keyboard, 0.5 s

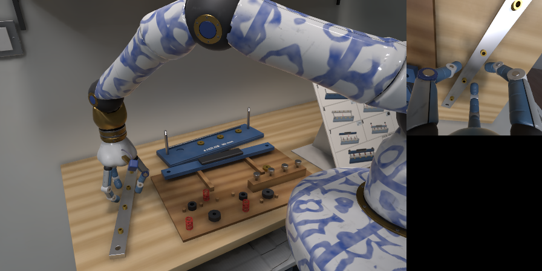R -218 448 608, -1 100 0, -99 -1 -14, 49, tips 0 -35 147, 27 16 147, -27 16 147. Base. Camera 488, -2 44 90, 100 4 0

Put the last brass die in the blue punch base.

> d84 r37 w27 q3 x29 thumb 0 16 -4 index -12 -7 -6 middle 16 -9 -6
